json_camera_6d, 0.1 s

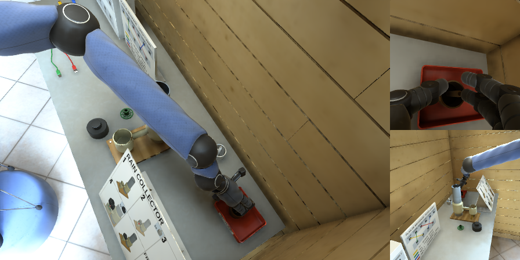R 168 246 873, 50 44 75, 48 58 -66, 20, tips 0 -22 177, 15 19 178, -15 21 178. Base. Camera 971, 12 -49 -87
{"arm": {"position": [0.168, 0.246, 0.873], "rotation": [0.724, -0.684, -0.084, 0.476, 0.584, -0.658], "gripper": 0.020, "thumb": [0.000, -0.022, 0.177], "index": [0.015, 0.019, 0.178], "middle": [-0.015, 0.021, 0.178]}, "base": [0.000, 0.000, 0.000]}

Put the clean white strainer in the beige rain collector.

{"arm": {"position": [0.156, 0.209, 0.883], "rotation": [0.628, -0.777, -0.043, 0.598, 0.517, -0.612], "gripper": 0.022, "thumb": [0.000, -0.023, 0.177], "index": [0.015, 0.020, 0.178], "middle": [-0.015, 0.022, 0.178]}, "base": [0.000, 0.000, -0.001]}
